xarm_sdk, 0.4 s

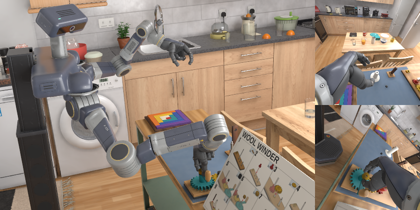R 468 -431 90, 0 0 -100, 8 100 0, 23, tips 15 27 124, 24 63 126, 7 66 125, -10 42 58, -22 41 52. L 590 38 359, 9 -65 -76, -99 -14 0, 50, tips 15 -15 124, 24 -79 125, 6 -80 125, -10 -40 66, -22 -39 59. Base. Camera 25 -1522 782, 25 90 -35, 95 -29 -7
right.set_servo_cartesian([468.4, -431.1, 90.2, 179.9, -0.1, 175.3])
right.set_gripper_position(202)
right.move_thumb(14.5, 26.6, 124.3)
right.move_index(23.9, 63.3, 125.7)
right.move_middle(6.6, 65.7, 125.0)
right.move_ring(-10.3, 41.6, 57.5)
right.move_little(-21.9, 40.9, 52.2)
left.set_servo_cartesian([590.3, 37.7, 358.6, -179.8, -40.7, -82.2])
left.set_gripper_position(440)
left.move_thumb(15.1, -14.7, 123.8)
left.move_index(24.0, -79.3, 125.3)
left.move_middle(6.4, -79.5, 125.0)
left.move_ring(-9.9, -40.0, 65.9)
left.move_little(-21.6, -39.4, 59.2)
base.move(0.0, 0.0, 0.0)

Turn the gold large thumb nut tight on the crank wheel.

right.set_servo_cartesian([468.5, -430.8, 89.2, 180.1, -0.2, 160.9])
right.set_gripper_position(49)
right.move_thumb(14.9, 33.7, 123.7)
right.move_index(23.4, 58.0, 124.7)
right.move_middle(5.9, 62.2, 124.5)
right.move_ring(-9.5, 39.7, 65.6)
right.move_little(-21.2, 39.0, 59.5)
left.set_servo_cartesian([590.4, 37.8, 358.3, -179.8, -40.7, -82.2])
left.move_thumb(15.2, -14.8, 123.9)
left.move_ring(-9.9, -39.9, 65.9)
left.move_little(-21.3, -39.4, 58.6)
base.move(-0.2, 0.2, 0.0)
